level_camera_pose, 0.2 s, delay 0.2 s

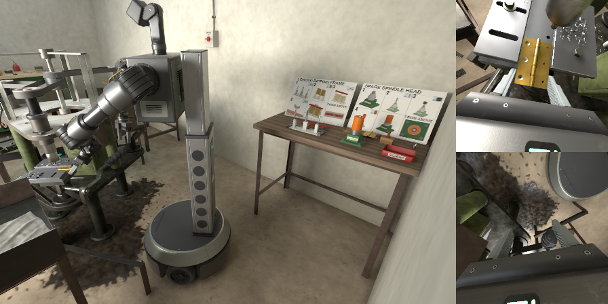R -652 578 1344, -8 99 -12, 83 0 -56, 78. L -885 679 1153, -67 74 -6, -11 -2 99, 62. Base. Camera 1330, 0 44 90, 100 0 0
R337644586492599488583500444078 L279670538433574494489498599062 B500500500

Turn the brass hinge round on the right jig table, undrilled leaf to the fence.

R337644586492599488583501444083 L279670538433574494489498599072
